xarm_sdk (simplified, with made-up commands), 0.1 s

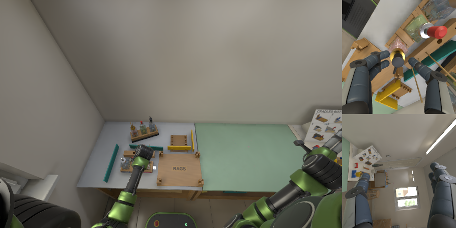R 393 -624 590, 61 -79 4, -2 3 100, 126, tips 0 -75 146, 12 74 147, -12 74 147. L 474 197 159, 0 0 -100, 78 62 0, 40, tips 0 29 145, 12 -28 146, -12 -28 147. Base. Camera 111 1 1051, 66 2 -75, 3 -100 0
right.set_servo_cartesian([392.7, -624.4, 589.8, 87.9, -0.1, 37.9])
right.set_gripper_position(850)
right.move_thumb(0.0, -74.9, 145.6)
right.move_index(11.5, 73.7, 146.7)
right.move_middle(-11.5, 73.7, 146.7)
left.set_servo_cartesian([473.8, 196.7, 158.5, 179.8, 0.0, 128.3])
left.set_gripper_position(272)
left.move_thumb(0.0, 29.4, 145.5)
left.move_index(11.5, -28.0, 146.4)
left.move_middle(-11.5, -28.1, 146.7)
base.move(0.0, 0.0, 0.0)

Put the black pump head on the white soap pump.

right.set_servo_cartesian([392.9, -624.4, 589.7, 87.9, -0.1, 37.9])
right.move_index(11.5, 73.6, 146.8)
right.move_middle(-11.5, 73.6, 146.8)
left.set_servo_cartesian([473.6, 197.0, 158.4, 179.8, 0.0, 128.3])
left.set_gripper_position(234)
left.move_thumb(0.0, 25.4, 145.5)
left.move_index(11.5, -24.0, 146.4)
left.move_middle(-11.5, -24.1, 146.7)
base.move(0.2, 0.1, 0.0)
